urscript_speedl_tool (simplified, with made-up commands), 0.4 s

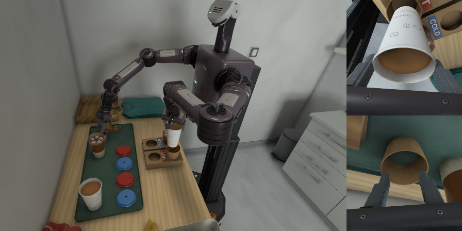R -389 743 922, -26 94 -21, 63 0 -77, 45. L 58 583 787, 13 91 40, -95 0 32, 85. Base. Camera 838, 5 55 83, 100 -9 0

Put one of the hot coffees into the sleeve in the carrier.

right: speedl(in_tool([-0.001, 0.001, 0.003, 0.00, 0.00, 0.00]), a=5)
right: rq_move(150)
left: speedl(in_tool([0.007, -0.015, 0.034, 0.02, 0.00, 0.04]), a=5)
left: rq_move(69)
set_base([0.000, 0.000, 0.000])
